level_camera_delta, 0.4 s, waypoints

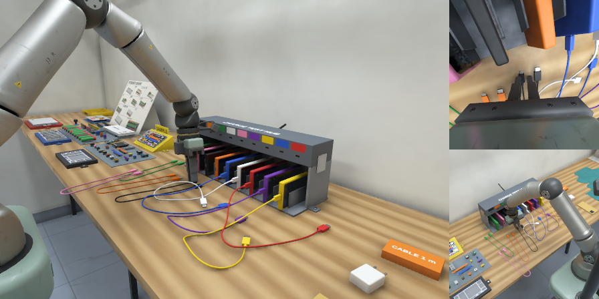R -95 324 814, 9 98 -17, 46 -19 -86, 12. Base. Camera 344, 0 28 96, 100 -1 0

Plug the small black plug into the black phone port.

R497505505504500502501 B500500500
